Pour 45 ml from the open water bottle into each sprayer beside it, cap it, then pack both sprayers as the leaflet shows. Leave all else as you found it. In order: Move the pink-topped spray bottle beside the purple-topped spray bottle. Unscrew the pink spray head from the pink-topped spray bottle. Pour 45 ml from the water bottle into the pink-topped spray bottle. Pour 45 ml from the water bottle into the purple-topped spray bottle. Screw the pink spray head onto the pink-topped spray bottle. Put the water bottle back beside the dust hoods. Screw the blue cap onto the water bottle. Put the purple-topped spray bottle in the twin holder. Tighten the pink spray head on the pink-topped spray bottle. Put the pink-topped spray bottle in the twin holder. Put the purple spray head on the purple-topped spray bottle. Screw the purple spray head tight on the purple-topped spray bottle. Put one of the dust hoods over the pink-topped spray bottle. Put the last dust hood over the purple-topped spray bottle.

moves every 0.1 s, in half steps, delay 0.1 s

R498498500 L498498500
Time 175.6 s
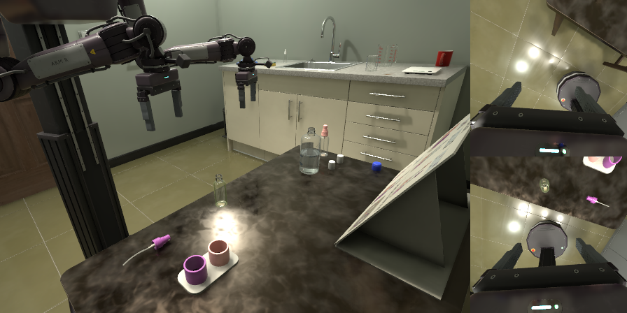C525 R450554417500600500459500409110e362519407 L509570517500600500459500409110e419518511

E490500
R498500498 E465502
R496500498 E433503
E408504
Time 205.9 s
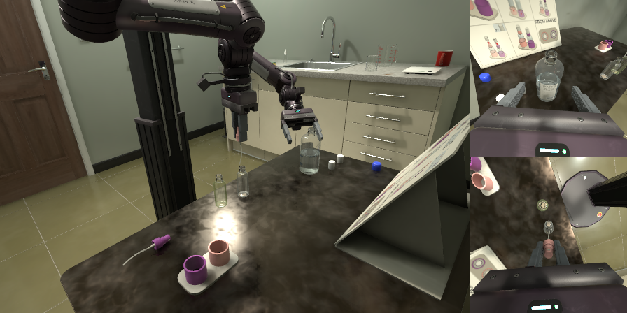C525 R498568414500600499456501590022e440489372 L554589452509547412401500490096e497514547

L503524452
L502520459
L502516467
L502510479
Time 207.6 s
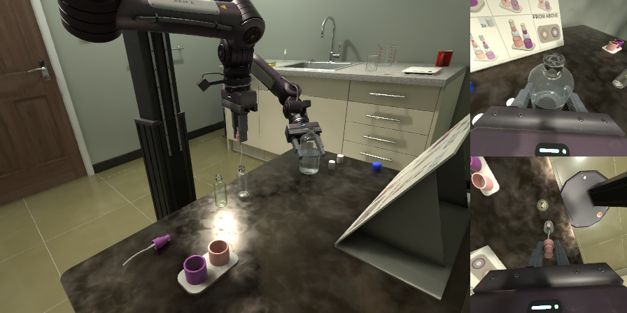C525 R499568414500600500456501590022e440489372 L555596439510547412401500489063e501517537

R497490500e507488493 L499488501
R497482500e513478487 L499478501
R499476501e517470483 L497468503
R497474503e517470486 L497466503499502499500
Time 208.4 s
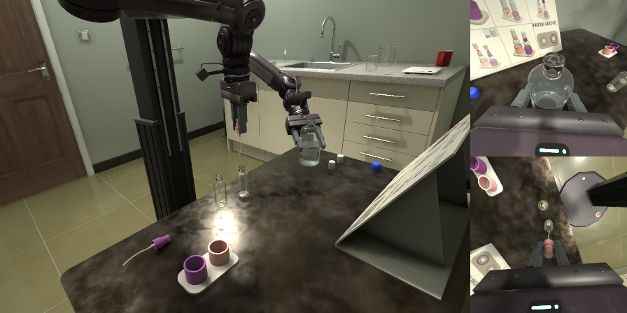C525 R498561414500600499456501590022e443481368 L555588440509547412401500490063e499516541

hold
R499498501
hold
hold
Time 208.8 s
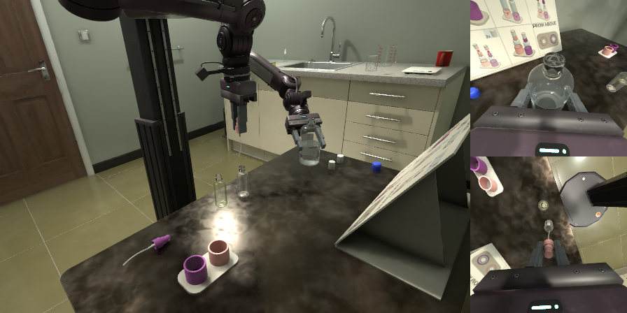C525 R498561414500600500456500590022e443481368 L555588440509547412400500490063e499516541

hold
R497498500 B500500497
B500502486
B499504472
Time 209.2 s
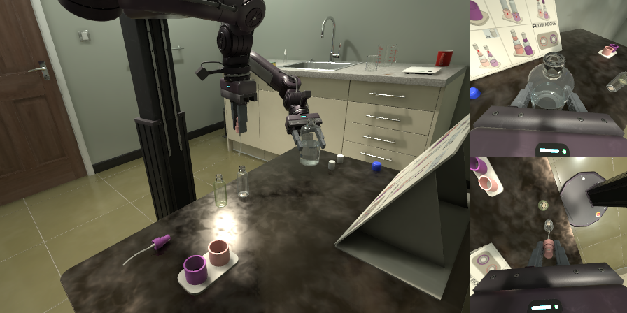C525 R498561413500600500457501590022e442481368 L555588439508547412400500491063e500516540

R499498501 B499505458
B499506446
B499508437
B499509431
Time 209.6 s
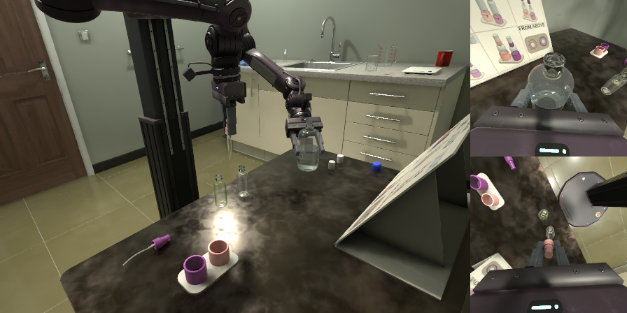C525 R489561409500600499470501595022e425481372 L548588426496547412400500505063e509516533

B499509429
B499509430
B499508434
B499507441
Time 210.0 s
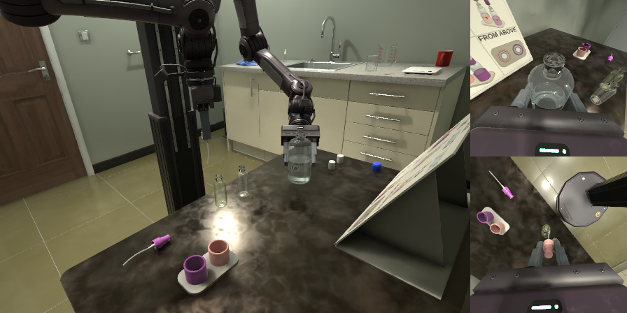C525 R473561405500600500491500600022e403481382 L535588409477547415403500526063e519516522

B500506451
B500505463
B500503477
hold
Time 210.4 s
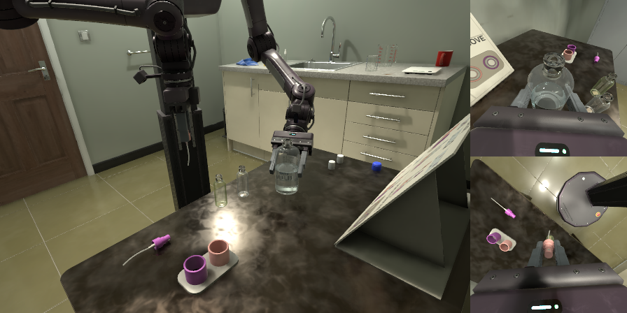C525 R463561403500600500505500600022e392481390 L525588399466547419408500539063e524516514

hold
hold
hold
R498500501
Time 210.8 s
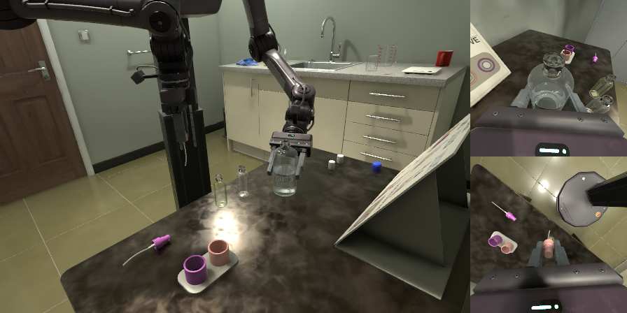C525 R463561403500600499506500600022e392481390 L525588398465547419408500540063e524516514

R487502500502506494500e477488499 L498498501499504498500
R475504501505512489500e446476500 L496498501500508494500
R453508503511522478500e398472522 L492498500497512489500
R432514503516532467500e352468554 L487498500496518484500
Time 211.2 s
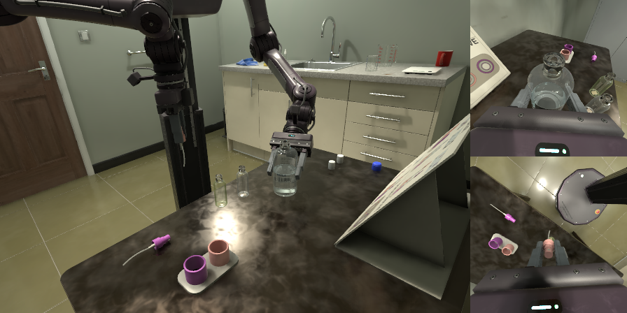C525 R459562403506600502512497599022e380477391 L524589398463548420410503543063e526515513

R415516500520540460500e331454583 L485500500497524480500
R405516497521544456500 L484500497496528478500
R402516494522546454500 L485502500496528478500
R403514490523548452500 L490500499496528478500
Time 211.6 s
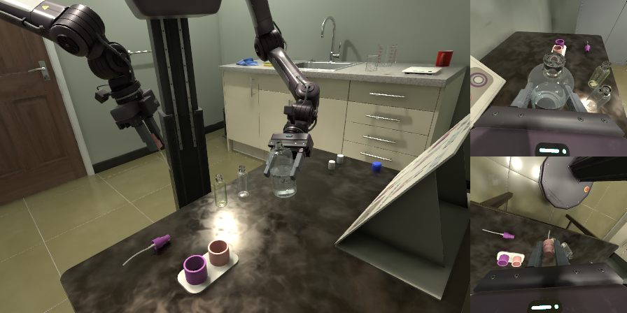C525 R440566403536593511538475589022e348463410 L521589398456551426421518559063e532514510

R411512490519544456500 L490500499494528477500
R419510491515538463500 L488502498494530477500
R439506494512528474500 L487504500496530478500
R463504497507518483500 L490502499496528478500
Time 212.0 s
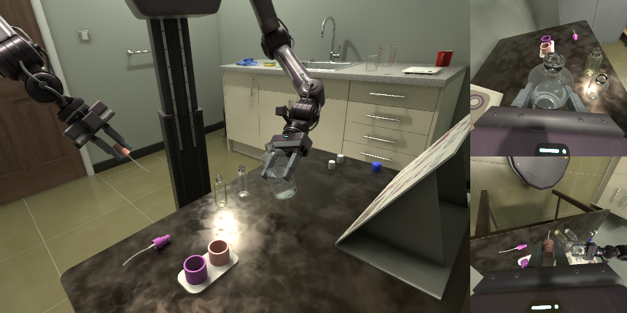C525 R422569400565576507551450570022e340452419 L518590397450557434440533573063e538513505

R483502501 L487502500496528478500
R495500503501502498500 L489500501495528475500
L490500499494528477500
L490500499496528478500
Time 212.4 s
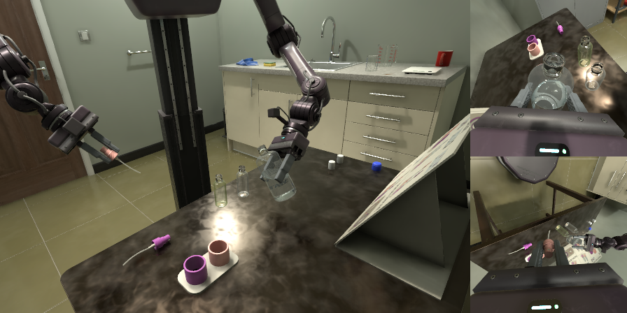C525 R418569400569572505552446566022e340452419 L516591396448564444464544583063e542511501

L490502499496528478500
L489502501495530475500
L491502502495530475500
L490500499496528478500
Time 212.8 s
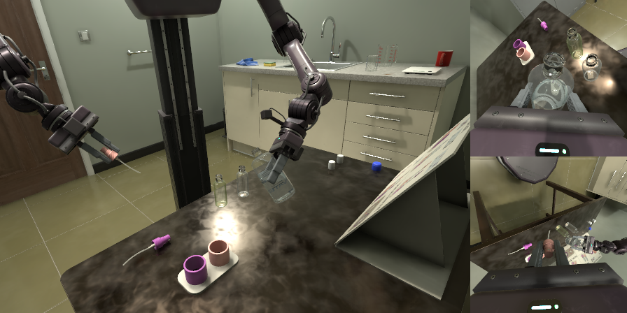C525 R418569400569572505552446566022e340452419 L513592396449572453492550586063e545509496

L490500499496528478500
L492502500494528477500
L492502500494528477500
L492500500494528477500
